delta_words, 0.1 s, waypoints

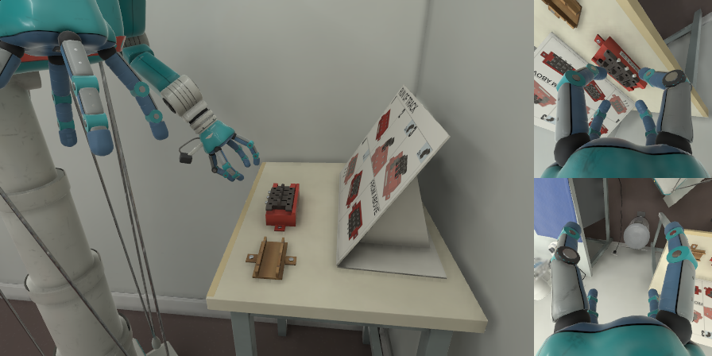R -172 85 281, 3 97 -22, 77 12 63, 126, tips 0 -73 123, 72 0 123, 0 72 123, -72 0 123. L -73 310 705, 57 82 -9, -81 58 12, 60, tips 0 36 123, 37 0 123, 0 -37 123, -37 0 123. Base. Camera 426, -2 43 90, 100 5 0

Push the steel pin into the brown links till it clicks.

done
